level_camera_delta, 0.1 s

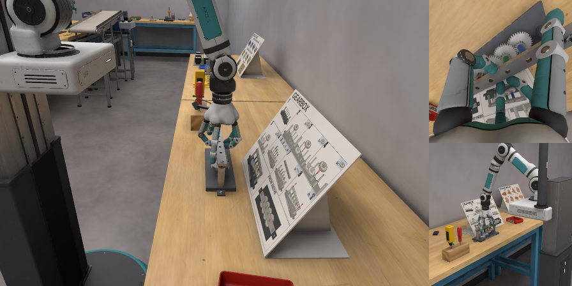R 35 426 836, 2 100 -1, 100 -2 4, 25, tips 0 -22 133, 100 -32 140, 11 16 133, -12 16 132, -89 -29 145. Base. Camera 1372, 2 44 90, 100 -3 0

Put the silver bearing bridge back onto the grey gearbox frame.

R500506499500500499486t500506497i501500500m500493496r500493497l500500500
